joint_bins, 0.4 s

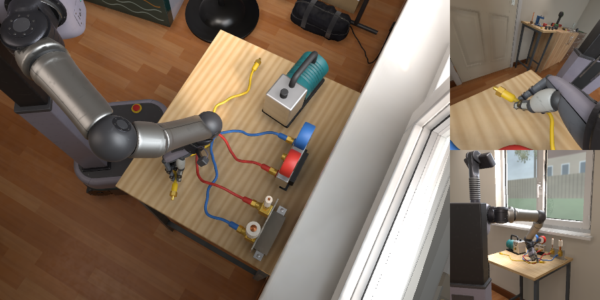R joints 89 59 46 94 93 91 57, 307 -373 52, -6 -54 -84, -98 19 -5, 0, tips 13 32 106, 13 48 107, 6 37 56, -8 34 50. Torso joints 815. Base. Camera 441 -689 1101, 1 35 -94, 100 -9 -2

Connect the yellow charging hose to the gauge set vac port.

140 120 119 165 97 134 124 0 129 131 126 129 125 125 128 129 126 128 129 126 128 128 128 128
